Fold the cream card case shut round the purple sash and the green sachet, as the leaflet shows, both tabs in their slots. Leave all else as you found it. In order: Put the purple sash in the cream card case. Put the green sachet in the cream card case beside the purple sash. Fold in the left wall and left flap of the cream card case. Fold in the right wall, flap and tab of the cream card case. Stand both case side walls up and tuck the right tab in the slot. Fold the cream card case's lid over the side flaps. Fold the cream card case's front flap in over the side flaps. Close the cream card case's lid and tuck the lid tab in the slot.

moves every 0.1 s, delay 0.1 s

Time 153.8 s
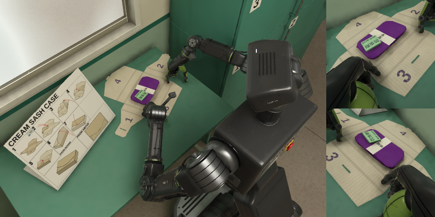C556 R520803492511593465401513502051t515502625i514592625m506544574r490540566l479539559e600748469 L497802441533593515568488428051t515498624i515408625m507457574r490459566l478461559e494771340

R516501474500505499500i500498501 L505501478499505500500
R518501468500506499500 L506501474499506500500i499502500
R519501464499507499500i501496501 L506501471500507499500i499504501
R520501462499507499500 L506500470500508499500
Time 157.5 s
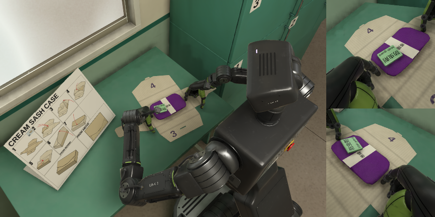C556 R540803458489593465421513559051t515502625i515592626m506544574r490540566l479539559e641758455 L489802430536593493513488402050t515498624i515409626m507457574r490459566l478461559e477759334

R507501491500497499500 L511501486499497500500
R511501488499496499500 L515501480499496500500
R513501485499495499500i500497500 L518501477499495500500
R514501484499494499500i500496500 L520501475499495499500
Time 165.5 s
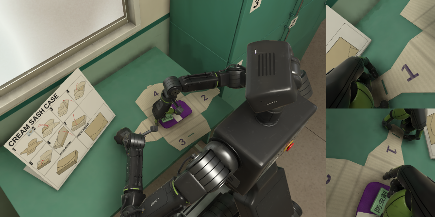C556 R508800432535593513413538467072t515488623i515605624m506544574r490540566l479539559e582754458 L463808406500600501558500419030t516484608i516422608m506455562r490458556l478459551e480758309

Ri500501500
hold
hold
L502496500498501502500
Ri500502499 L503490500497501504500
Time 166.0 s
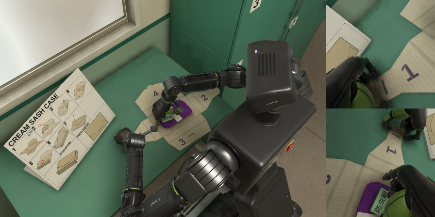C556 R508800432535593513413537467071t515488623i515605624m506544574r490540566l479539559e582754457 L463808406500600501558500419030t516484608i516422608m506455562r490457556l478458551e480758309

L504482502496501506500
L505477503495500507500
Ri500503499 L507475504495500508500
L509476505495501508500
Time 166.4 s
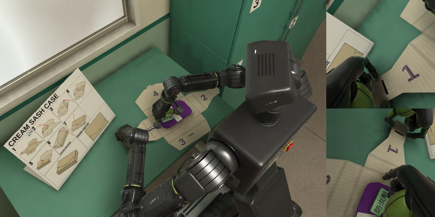C556 R508800432535593513413537467071t515488623i515604624m506544574r490540566l479539559e582754458 L463802407492600494558500418030t516484608i516422609m506455562r490457556l478458551e479758313

Ri500501499 L510477506494501508500
L511477507494500508500
Ri500499500 L512477508494500508500
Ri500498501 L513478509494500508500
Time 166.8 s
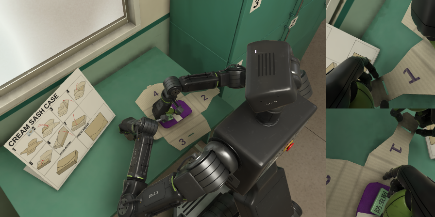C556 R508800432535593513413537467071t515488623i515605623m506544574r490540566l479539559e582754458 L466792409480597486557500418030t516484608i516422609m506455562r490457556l478458551e477759321

Ri500496501 L515480510494500508500
Ri500495502 L514482509495500508500t501488496i501511495
Ri500493502 L509488505497500505500t501492497i501506498
Ri500493502 Lt500504501i500502503m500501512r500503510l501503509
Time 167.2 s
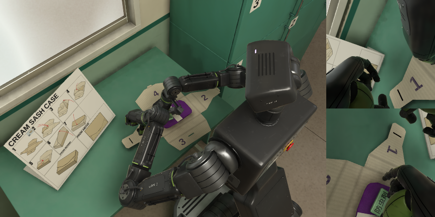C556 R508800432535593513413537467070t515488623i515603624m506544574r490540566l479539559e582754457 L471783412469593479558501418013t517473605i518434605m506455562r490457556l478458551e478760333

Ri500493501 Lt500503502
Ri501495501 L501499500t500501502i499502503
Li500504501
Lt501496500i501505500
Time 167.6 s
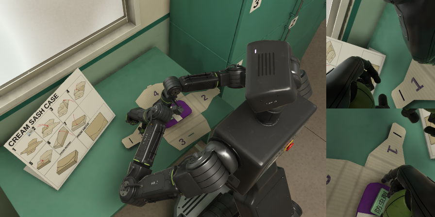C556 R508800432535593513413537467067t515488623i515596626m506544574r490540566l479539559e582754457 L472783413468592478558500418012t517473606i518436608m506457574r490460565l479461559e478760334

Lt501495500i501505500
Ri500498501 Lt500496500i500505500
L495501499503501496500t499509500i498486500
L483504497512504488500t497518506i496474508
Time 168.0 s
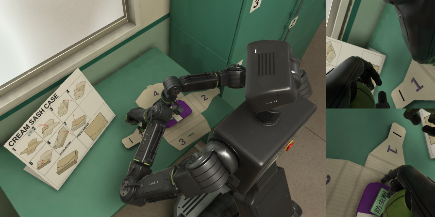C556 R508800432535593513413537467067t515488623i516595626m506544574r490540566l479539559e582754457 L472783413468592478558500418004t518468607i518442608m506457574r490460566l479461560e478760334

L473507494518505481500t498523514i496466516e492487447
Ri500499500 L470507493521505478500t499525516i499475514
L469507494522505478500t503519511i501487507
Ri500501499 L470508495521506479500t500510504
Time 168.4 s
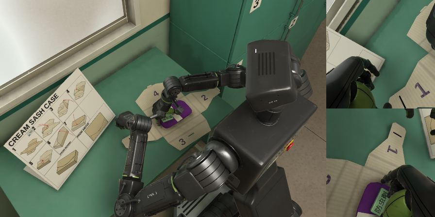C556 R508800432535593513413537467067t515488623i515595627m506544574r490540566l479539559e582754457 L463786412491600501553506415045t515492620i514407624m506456574r490460566l479461560e475755316

Ri501502499 L471509495521505480500t499503501
Ri501503499 L474511496520504481500t499501500
L478515496516502485500t499501500e506505495
L486522498508500493500e511516504
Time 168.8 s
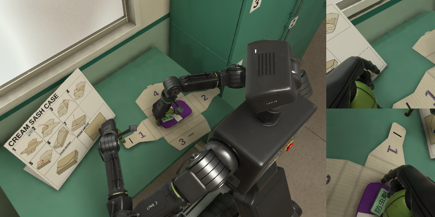C556 R508800432535593513413538467067t515488623i516595626m506544574r490540566l479539559e582754457 L452790411523593530548516414057t515502624i515403625m506456574r490460566l479461560e474749303

Ri500501500 L496526500503500498500e510516507
L502521501
L506513502
Ri500500501 L508505504
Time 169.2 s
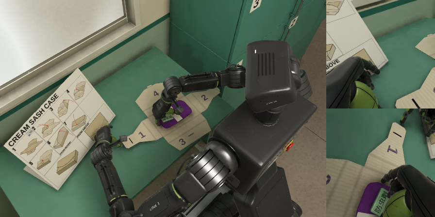C556 R508800432535593513413537467067t515488623i516595626m506544574r490540566l479539559e582754458 L448800411529588537549519415058t515503624i515403625m506456574r490460566l479461560e478755305

L508499505
L509497506
Ri501501499 L509495506
Ri501504498 L509491505
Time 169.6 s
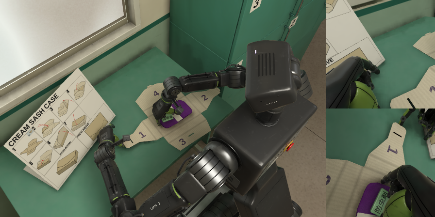C556 R508800432535593513413538467066t515488623i515594627m506544574r490540566l479539559e582754458 L451801413529589536549519415058t513503624i515403625m506456574r490460566l479461560e479756306

Ri500506498 L509488505t503500500
Ri500507498 L509485505
Ri500506499 L507486504t503500500
L505492502t504500501
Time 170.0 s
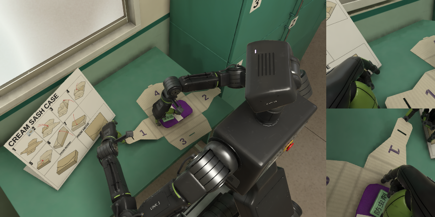C556 R508800432535593513413538467067t515488623i516595626m506544574r490540566l479539559e582754458 L454797415529589536549519415059t513504624i515403625m506456574r490460566l479461560e479756306

Lt504499501
Ri500503499
Lt505498500
Ri500502500 L502500501
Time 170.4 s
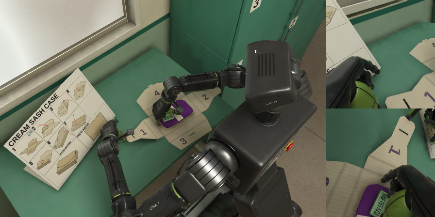C556 R508800432535593513413538467068t515488623i516596626m506544574r490540566l479539559e582754458 L455795415529589536549519415059t514504624i515403625m506456574r490460566l479461560e478755306

Lt504499500
Ri500501500
L503497501
L510487506
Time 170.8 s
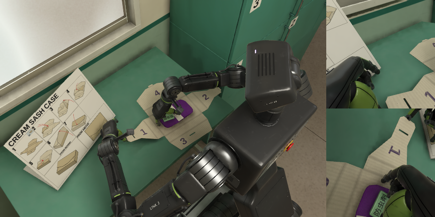C556 R508800432535593513413538467067t515488623i516595626m506544574r490540566l479539559e582754458 L455795416529589536549519415058t516503624i515403625m506456574r490460566l479461560e478755306

L516475510t502499501
L519468512
L519467513t501500500
L519469513t499500500
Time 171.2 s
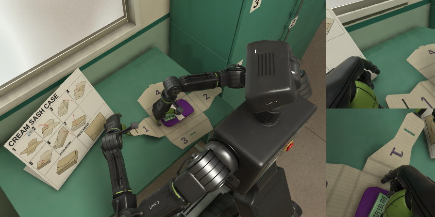C556 R508800432535593513413538467067t515488623i516595626m506544574r490540566l479539559e582754458 L460786419529588537549519415058t518503625i515403625m506456574r490460566l479461560e477755308

L520472514
L524478515t498500500
L524484515t498500500
L516491510
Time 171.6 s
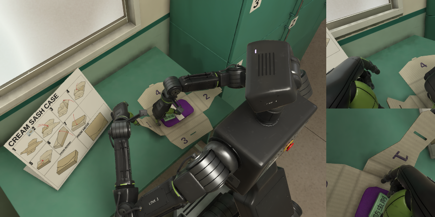C556 R508800432535593513413538467067t515488623i516595626m506544574r490540566l479539559e582754458 L469774425529589537549519415058t516503625i515403625m506456574r490460566l479461560e477757314

hold
hold
hold
hold
